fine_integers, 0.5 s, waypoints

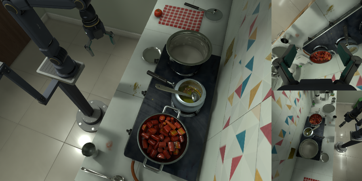R 411 17 455, 16 -8 -98, 60 80 3, 96. Camera 767 -422 1093, -20 41 -89, 94 35 -6
41136,1676,45530,9419,28153,-333,9600

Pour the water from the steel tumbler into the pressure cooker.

40969,-2358,42420,14025,25459,-9,9600
